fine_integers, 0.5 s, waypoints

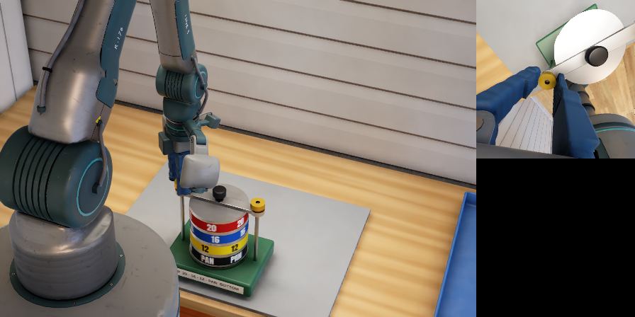R 408 -144 205, 0 0 -100, -91 -41 0, 28. Base. Camera -833 -267 1203, 80 1 -60, 3 -100 2
40803,-14405,20514,-26357,17084,62,2810,0,0,0

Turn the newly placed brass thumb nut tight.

41034,-12897,20486,-13724,28328,23,2237,-6,2,2
